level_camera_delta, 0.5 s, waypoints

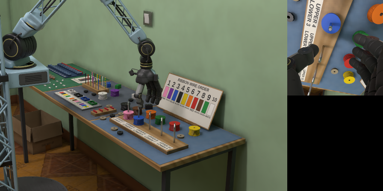R 23 680 2004, 2 100 1, 61 -2 79, 73, tips 0 -48 176, 30 45 178, 0 48 178, -30 46 178. Base. Camera 821, 0 31 95, 100 -1 0

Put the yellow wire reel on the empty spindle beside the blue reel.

R636509457499504501498t500500500i500501500m500498500r500500500 B500500500
